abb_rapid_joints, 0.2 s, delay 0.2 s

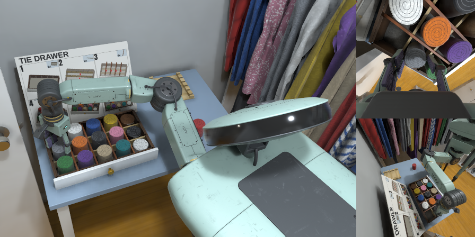R joints 21 108 -87 89 -72 93 -45, 716 235 80, 0 0 -100, -91 -41 0, 57. Torso joints 580. Base. Camera -74 469 1056, 49 -50 -72, -61 -78 12
MoveAbsJ [21.0,108.5,-86.9,89.1,-71.5,93.1,-44.9], vmax, fine, tool0;
g_MoveTo 57.3;
Set_torso [580.3];
Set_base [0.0,0.0,0.0];

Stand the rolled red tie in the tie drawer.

MoveAbsJ [26.0,111.9,-82.1,90.7,-67.8,96.9,-46.5], vmax, fine, tool0;
g_MoveTo 62.3;
Set_base [0.2,0.0,0.0];
